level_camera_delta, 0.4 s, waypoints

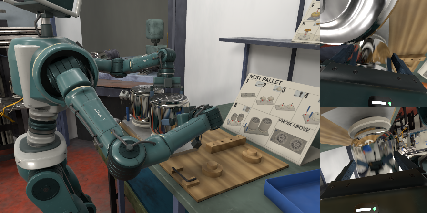R 70 347 895, -42 36 84, -90 -1 -44, 110. L 30 331 1026, 1 98 -22, 99 1 11, 110. Base. Camera 497, 0 31 95, 100 0 0

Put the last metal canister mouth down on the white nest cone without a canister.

R494510512501500500500 L501509486495500499500 B500500500
